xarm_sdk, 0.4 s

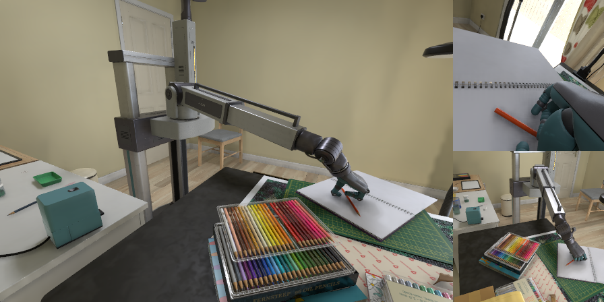R 874 -92 14, -6 20 -98, 96 29 0, 23, tips 16 18 106, 16 76 105, 6 36 86, -9 31 78, -18 32 70. Camera 786 -888 412, -44 84 -32, 88 47 2
arm.set_servo_cartesian([874.4, -92.3, 13.9, 179.8, -12.2, 106.8])
arm.set_gripper_position(211)
arm.move_thumb(15.8, 18.0, 106.2)
arm.move_index(16.4, 76.2, 105.3)
arm.move_middle(6.0, 36.1, 86.4)
arm.move_ring(-8.5, 31.3, 78.5)
arm.move_little(-17.7, 31.9, 69.9)

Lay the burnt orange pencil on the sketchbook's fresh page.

arm.set_servo_cartesian([870.4, -92.4, 41.5, 179.7, -12.2, 106.9])
arm.set_gripper_position(222)
arm.move_thumb(16.3, 16.7, 106.0)
arm.move_index(16.4, 75.7, 105.3)
arm.move_middle(5.8, 36.4, 86.7)
arm.move_ring(-8.5, 31.1, 77.9)
arm.move_little(-17.5, 32.2, 70.7)
